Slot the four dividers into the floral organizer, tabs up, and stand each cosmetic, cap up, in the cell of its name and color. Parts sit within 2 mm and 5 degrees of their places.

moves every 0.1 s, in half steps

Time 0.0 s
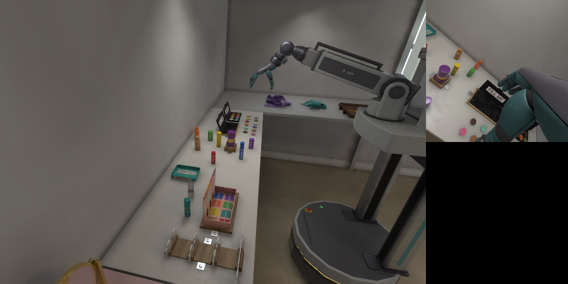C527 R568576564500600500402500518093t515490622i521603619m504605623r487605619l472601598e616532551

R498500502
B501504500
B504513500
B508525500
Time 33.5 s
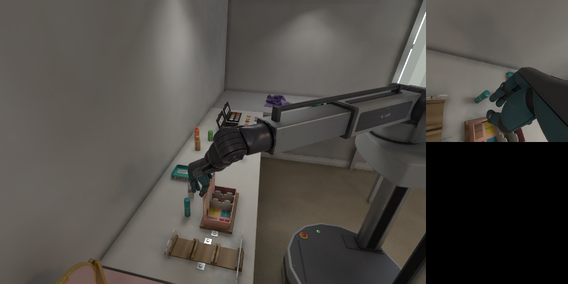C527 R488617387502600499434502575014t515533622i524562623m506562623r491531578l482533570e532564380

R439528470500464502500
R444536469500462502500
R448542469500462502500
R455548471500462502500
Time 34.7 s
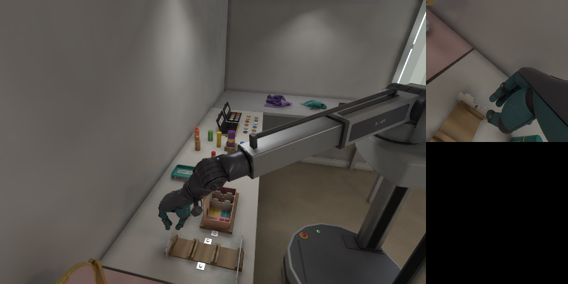C527 R471639374500600500402500521014t515533622i524562623m506562623r491531578l482533570e521585382

hold
R498518502
R498538502
R500544502
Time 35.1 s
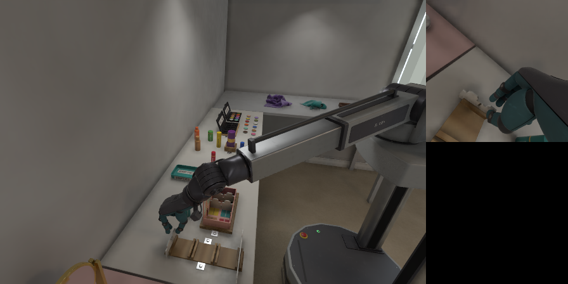C527 R471645374500600500402500521014t515533622i524562623m506562623r491531578l482533570e521588382

R500538502
R500524502
hold
hold
Rt500503500i500498500m500498500
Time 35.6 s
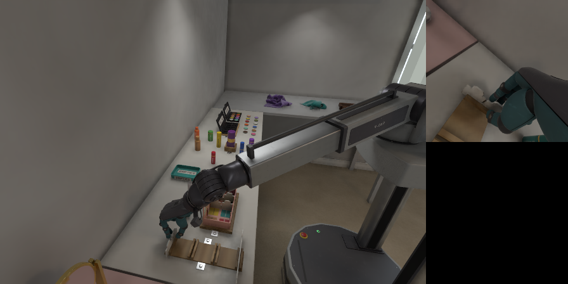C527 R471649374500600500402500522014t515533622i524562623m506562623r491531578l482533570e521593382

Rt500506500i500495499m500495500
Rm500495500
Rt500505500i500496499m500495500
Rt500505500i500496499m500495500
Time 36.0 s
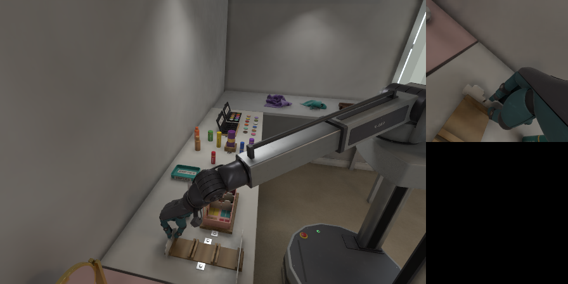C527 R471649374500600500402500522002t515539622i524556622m506556623r491531578l482533570e521593382

Rt500505500i500496499m500495500
Rt500500499m500499499
Rt500505497i499500500m500498498r500500499l501500500
Rt501510495i499499499m499496497r500499496l501499497
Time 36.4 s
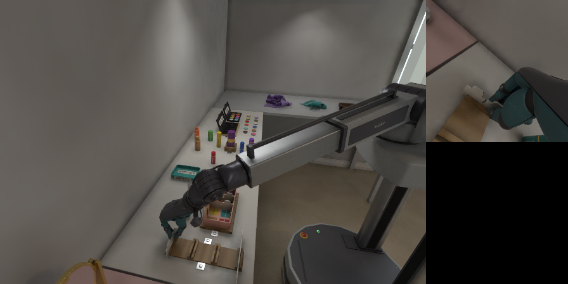C527 R471649374500600500402500522000t515540622i523555621m507555623r491531578l482532570e521593382

Rt501513495i499498500m499495498l502499496
R500496502t501511496i499496499r500499496
R500488502m500494498r500499496l502500496
R500478502r500499496l501499496
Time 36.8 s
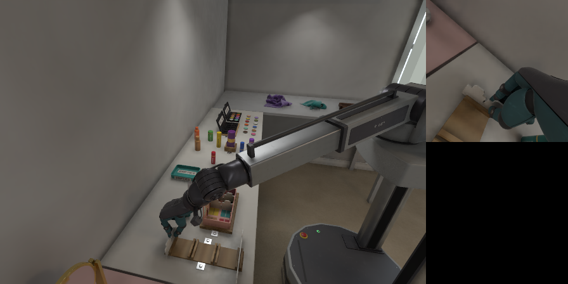C527 R471647374500600500402500522000t515541622i523555621m506555623r492530574l483531565e521592382

R500474502r500499496l501499496
R500476502r500499496l501499496
R500484502r500499496l501500496
hold
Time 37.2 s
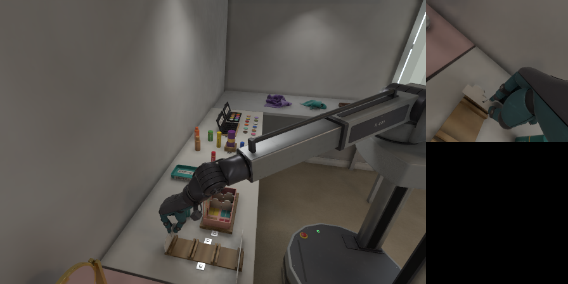C527 R471643374500600500402500521000t515541622i523555621m506554623r492529569l484530560e521588382

Rr500499496l500500498
hold
R500498502r500500496l500500498
R502490500500510502500
R506478499500520502500
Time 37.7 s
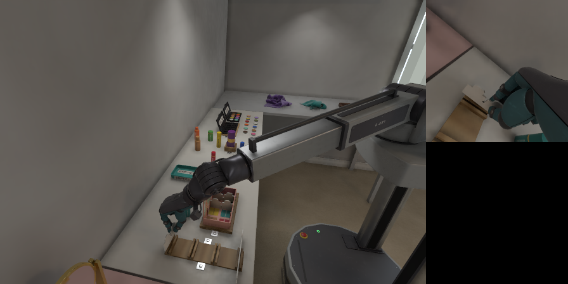C527 R471642374499600500403500526000t515541622i523555621m507554623r492528566l483531557e521587381

R517468496500530502500r500500497
R528462492500534500500
R539462491500536500500
R545464492500538500500
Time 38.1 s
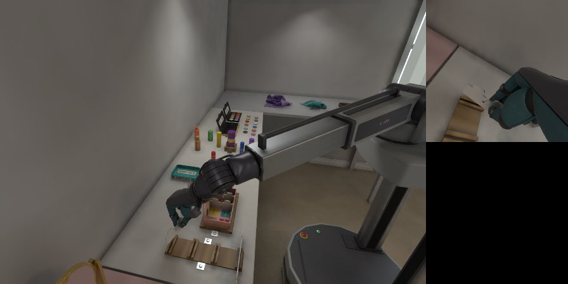C527 R478634372499600500413499549000t515541622i523555621m507554623r492528564l483531556e525581375

R553470494502538500500
R560478499502538500500
R563486504500538500500
R563492510500536500500
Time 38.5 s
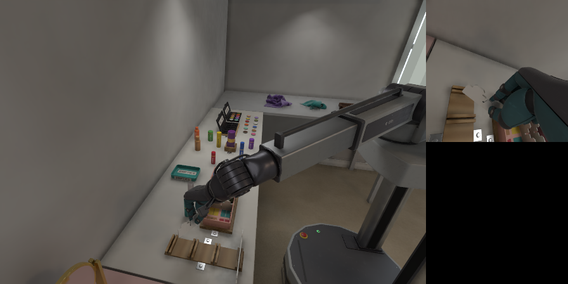C527 R490630372498600501429498571000t515541622i523555621m507554623r492528564l483531556e534577368

R564498515500536500500
R563504521502538500500
R559510528502538498500
R556514533500538498500
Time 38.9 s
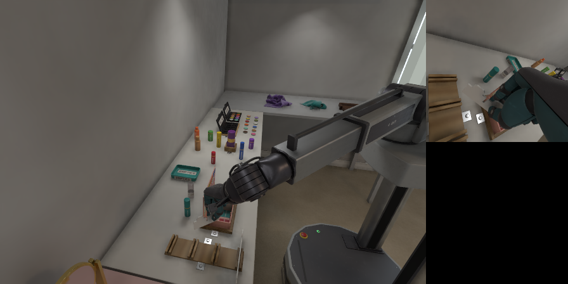C527 R503631377497600502451497587000t515541622i523555621m507554623r492528564l483531556e542578367

R549518538500538498500
R542518542502538498500
R534518547502536498500
R528518547500536500500
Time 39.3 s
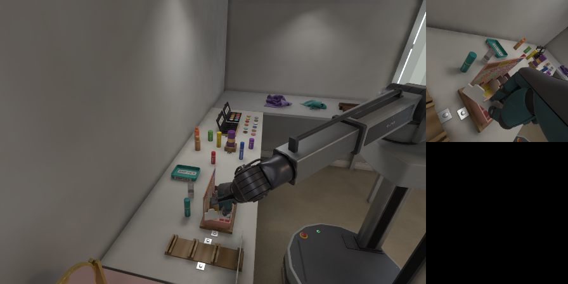C527 R511634386497600504476496597000t515541622i523555621m507554623r492528564l483531556e544581370

R520516548500538500500
R512514544502538498500
R506512538502538498500
R501510531500536498500
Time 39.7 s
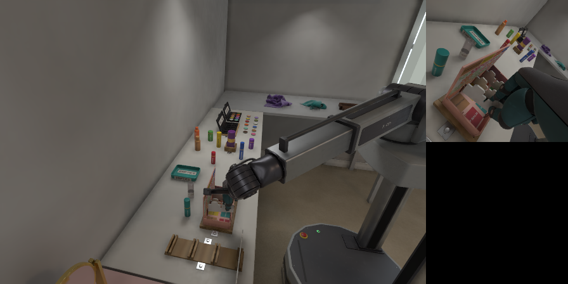C527 R514637394498600505503495600000t515541622i523555621m507554623r492528564l483531556e540584375

R499508522500532498500
R497506512500524498500
R499504506500514500500
hold
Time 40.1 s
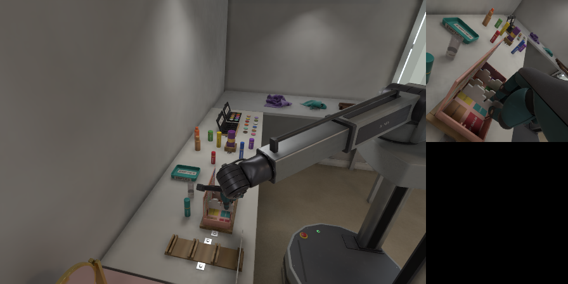C527 R514638396499600505518495598000t515541622i523555621m507554623r492528564l483531556e534585377

hold
hold
R493502503t501509497i500497499m499494497r500501498
R489504504502498498500
R489506504
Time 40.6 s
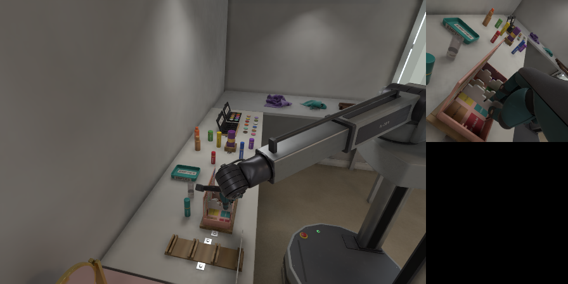C527 R513639396500600506517494598000t515541622i523555621m506554623r492529564l483531556e533586377

R495508503
R500508502
R500508502
R498506502500496500500
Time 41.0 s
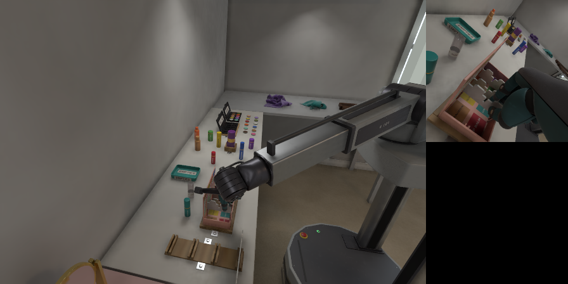C527 R512641396500600507517493598000t515541622i523555621m506554623r492529564l483531556e533587377

R498504502500494500500
R500504502498502500500
R501504504498512500500
R499504504
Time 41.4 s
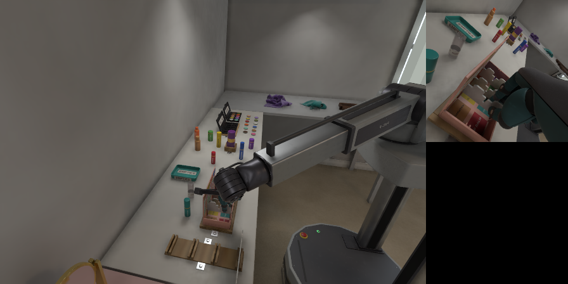C527 R512641397500600506519494598000t515541622i523555621m506554623r492529564l483531556e532588377

R500504502500500500500
R500504500500496500500
R500502500500496500500
hold
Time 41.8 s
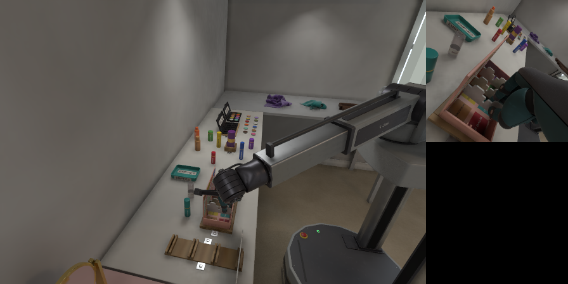C527 R512642396500600506518494598000t515540622i523555621m506554623r492529564l483531556e533589377

R500500502
hold
hold
R500512502498498502500
R499524504495498503500
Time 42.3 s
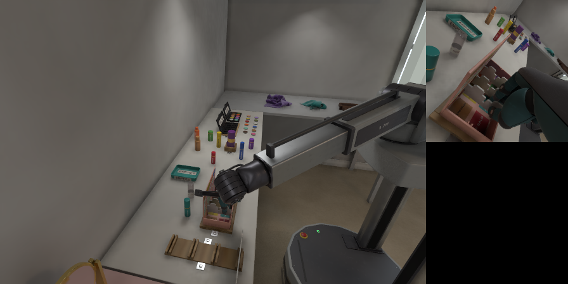C527 R512644396499600505517495598000t515540622i523555621m506554623r492529564l483531556e533589377

R501528504495500503500
R501524504496500501500t500508497m500497498r500500499
R500514502t500503499i500499500m500499500
Rt500499500i500501500m500501500r499500500
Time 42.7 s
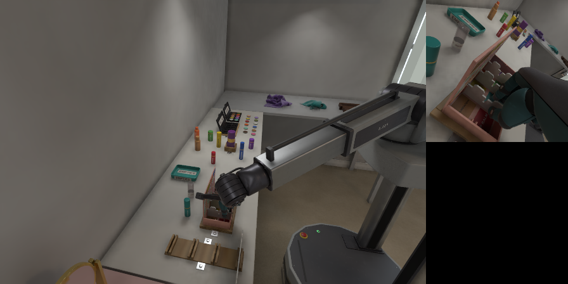C527 R512648397498600503517497599000t515540622i523555621m506555623r492529564l483531556e534593379

Rr499500500
Rt500499500i500501500m500501500r500500499
Rt500499500i500501500m500501500r500500499
Rt500497500i500503501m500503500
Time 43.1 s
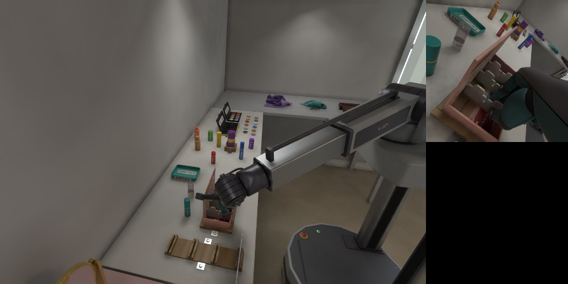C527 R512648397498600503517497599003t515538622i523557622m506556623r492529564l483531556e534593378

Rt500494500i500506501m500506500r500500503l500500503
Ri500505501r500499505l500500508
Rr499501509l500500507
Rr499501506l500501509
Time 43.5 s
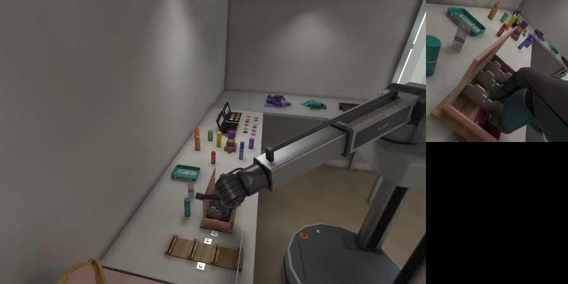C527 R512648397498600503517497599014t515533622i523562623m506562623r492529571l483530563e534593378

Rr499501504
Rm500501500r500501503l500501505
R500498502t500498499i500502500m500502500r500501503l500502504
Rm500502500r500501502l500501502
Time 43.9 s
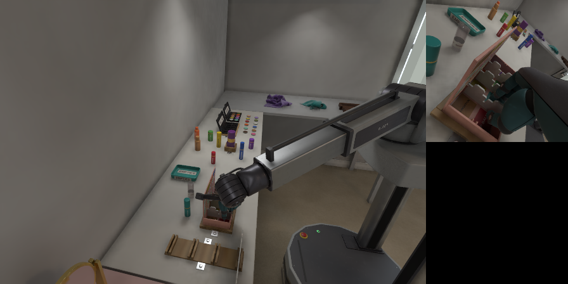C527 R512648397498600503517497599016t515532622i523563623m506563623r492530577l482532568e534593378

R500498502r500501502l500501502
R500498502t500499500l500500502
hold
hold
R500476502t500501500m500498500
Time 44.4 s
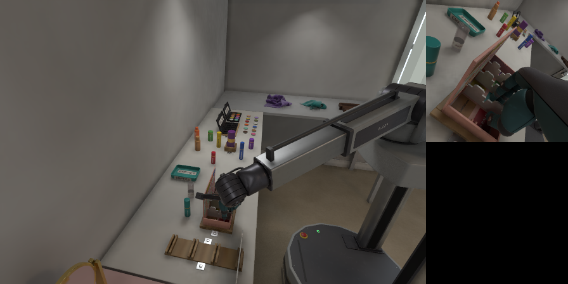C527 R512647397498600503517497599018t515531622i524564623m506564623r492531578l482532570e534593378

R500454502500498502500t501502500m500499500
R500456500500486500500t501507499i500498500m500497499r500500497l501500499
R501472496500474500500t500502500m500499500r500500499l500501501
R503482488498466500500t500502500i500499500m500498500l500501500
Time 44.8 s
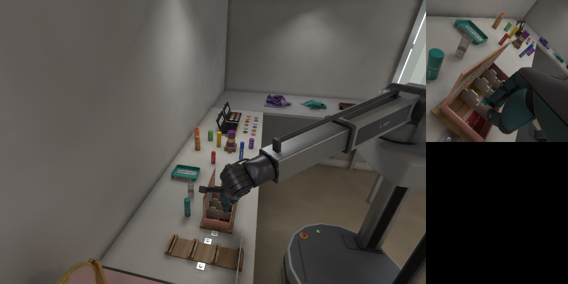C527 R512640396498600503504498600012t515535621i524562623m506561623r492531578l482532570e537586378

R506484483498462500500t500498501i500499500m500501501l500501501
R507486477500460500500m500501500l500500501
R508488473500460500500
R510492467500460500500
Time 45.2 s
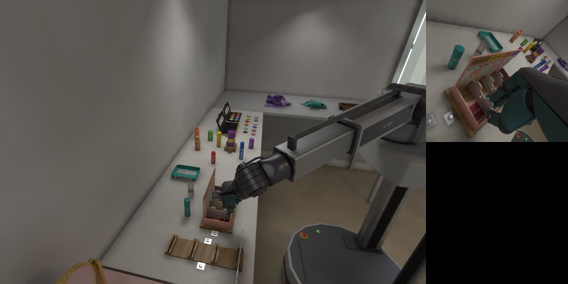C527 R514637390498600501476498597014t515533622i524562623m506562623r492531578l482532570e546583376

R510494465498460500500
R510498463498460500500
R512498464500460500500
R513500462500460500500
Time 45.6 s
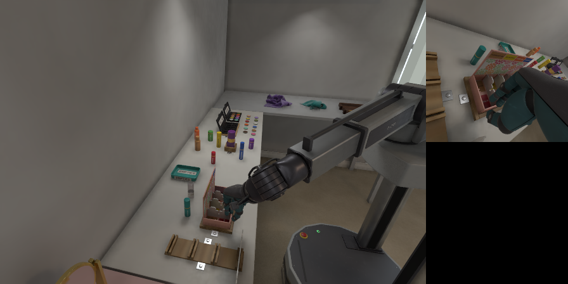C527 R517636382498600501449498586014t515533622i524562623m506562623r492531578l482532570e555582374

R511500460498460500500
R509502459498460498500
R511502460500462498500
R511502461500460500500
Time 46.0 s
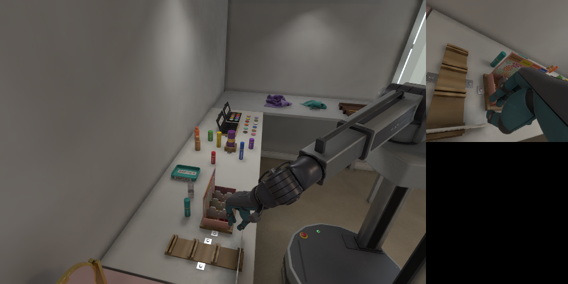C527 R519637373499600501426499568014t515533622i524562623m506562623r492531578l482532570e562582372

R510502465498460500500
R510504467498460500500
R507504469498460500500
R506506473500460500500
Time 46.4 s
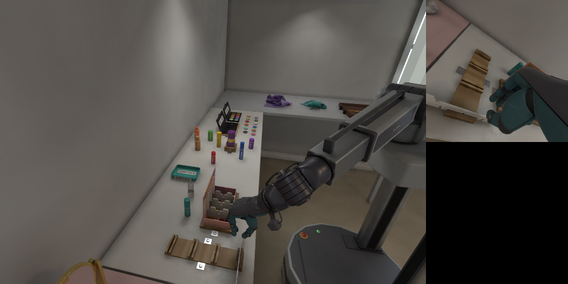C527 R521638366499600500410499543014t515533622i524562623m506562623r492531578l482532570e568583372

R505508479500462500500
R505508487498468498500
R501508496498474498500
R500504500500484500500
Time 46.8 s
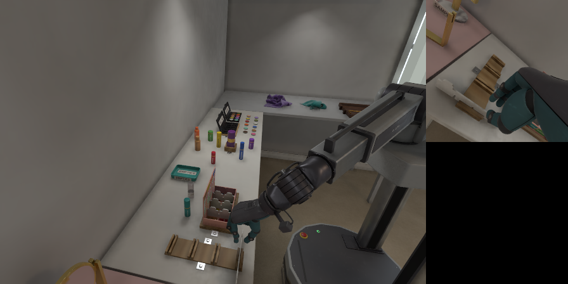C527 R522639363500600500403500522014t515533622i524562623m506562623r492531578l482532570e570584375

hold
hold
hold
R498520502498500500500
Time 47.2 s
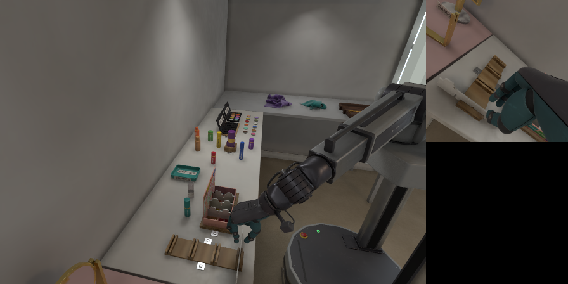C527 R522640363500600500402500521014t515533622i524562623m506562623r492531578l482532570e570584375

R495538503
R495544503
R498538502
R500524502
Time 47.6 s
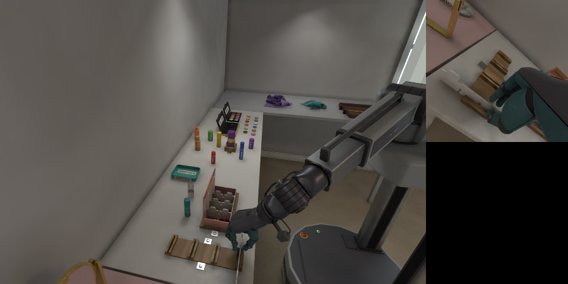C527 R522648363500600500402500521014t515533622i524562623m506562623r492531578l482532570e570591375

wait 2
Rt500502500i500498500m500499500
Rt500505500i500495499m500496500
Rt500505500
Rt500505500i500495499m500496500
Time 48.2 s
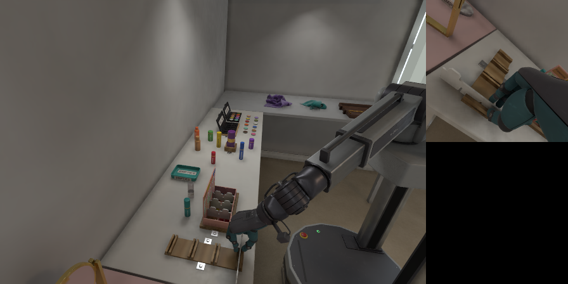C527 R522649363500600500402500521007t515537622i524558622m506559623r492531578l482532570e570592375

Rt500505500i500496499m500495500
Rt500505500i500496499
R500498502t500500499i501500500m500495500
R500488502t500502499i500499500m500499500
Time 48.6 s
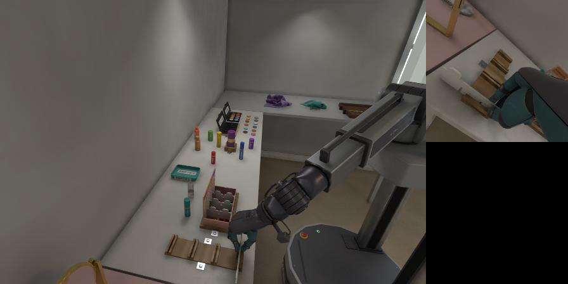C527 R522648363500600500402500521001t515539623i524555621m506555623r492531578l482532570e570592375

R498478502t500507497i499497499m500498499r500500498l501500499
R498474502t501513495i498495498m500497497r500499496l502499496
R500476502m500496497
R500484502r500499496l502499496
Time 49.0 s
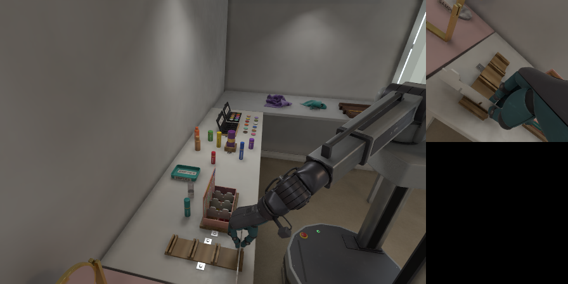C527 R522644363500600500402500521000t515541622i523555621m506555622r492531575l483531567e570588375

Rr500499496l502499496
Rt501510496r500499496l501499496
Rr500499496l501499496
R499498506r500499496l501500497
